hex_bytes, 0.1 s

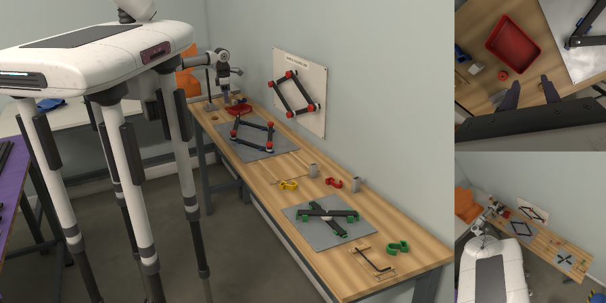R -60 634 1774, 2 100 -1, 4 -1 -100, 43. Base. Camera 723, -4 47 88, 100 9 0

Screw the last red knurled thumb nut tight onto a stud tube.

82D6E084C7FE8016739BD800800800
